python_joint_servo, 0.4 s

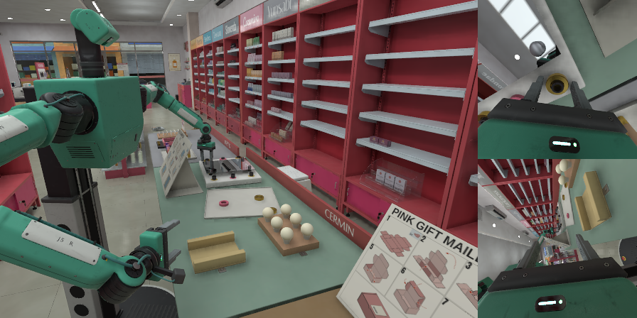R joints 54 86 -97 105 3 56 -46, 412 -349 183, 22 96 -16, 0 -16 -99, 74. L joints 81 101 -121 87 95 -51 -129, 283 747 48, 0 0 -100, -92 38 0, 56. Torso joints 752. Base. Camera 646 -1005 618, -8 95 -30, 100 8 -2
right.servo_j([0.946, 1.505, -1.701, 1.826, 0.049, 0.980, -0.800])
right.gripper.move(0.074)
left.servo_j([1.422, 1.759, -2.114, 1.510, 1.660, -0.883, -2.252])
left.gripper.move(0.056)
torso.move(0.752)
base.move(0.000, 0.000, 0.000)

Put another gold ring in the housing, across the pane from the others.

right.servo_j([0.947, 1.507, -1.701, 1.828, 0.048, 0.980, -0.798])
left.servo_j([1.434, 1.793, -2.068, 1.539, 1.634, -0.939, -2.245])
